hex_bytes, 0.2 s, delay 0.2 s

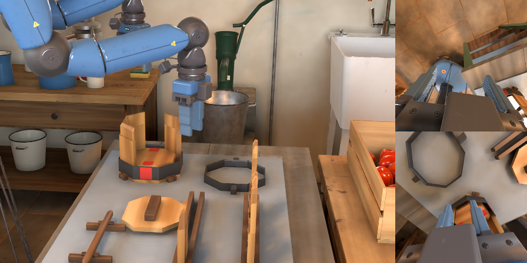R -10 462 1324, 0 100 1, -52 1 -86, 36. L -182 401 1707, 0 100 0, 75 0 -66, 94. Base. Camera 603, 0 34 94, 100 -1 0

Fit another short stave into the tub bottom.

92CA8E7D08037FC4679E7800800800800800800000800800800
